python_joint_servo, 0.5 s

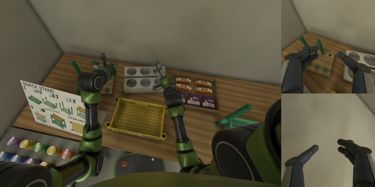R joints -2 -15 120 -11 -32 -20, 596 -181 259, 91 27 31, -40 42 81, 50, tips 0 -34 145, 12 32 146, -12 33 147. L joints -14 5 130 17 -76 89, 610 116 289, 84 20 -50, 14 -98 -17, 49, tips 0 34 145, 12 -33 146, -12 -33 147. Torso joints 623. Base. Camera 99 -10 812, 50 -7 -86, -14 -99 0
right.servo_j([-0.036, -0.253, 2.092, -0.186, -0.562, -0.348])
right.gripper.move(0.050)
right.move_thumb(0.000, -0.034, 0.145)
right.move_index(0.012, 0.032, 0.146)
right.move_middle(-0.012, 0.033, 0.147)
left.servo_j([-0.241, 0.092, 2.269, 0.295, -1.334, 1.553])
left.gripper.move(0.049)
left.move_thumb(0.000, 0.034, 0.145)
left.move_index(0.012, -0.033, 0.146)
left.move_middle(-0.012, -0.033, 0.147)
torso.move(0.623)
base.move(0.000, 0.000, 0.000)

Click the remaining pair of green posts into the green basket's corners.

right.servo_j([-0.299, 0.036, 2.022, -0.285, -0.931, -1.216])
right.gripper.move(0.049)
right.move_thumb(0.000, -0.034, 0.146)
right.move_index(0.012, 0.033, 0.146)
left.servo_j([0.144, 0.441, 1.968, 0.510, -1.526, 2.259])
left.move_thumb(0.000, 0.033, 0.145)
left.move_index(0.012, -0.032, 0.146)
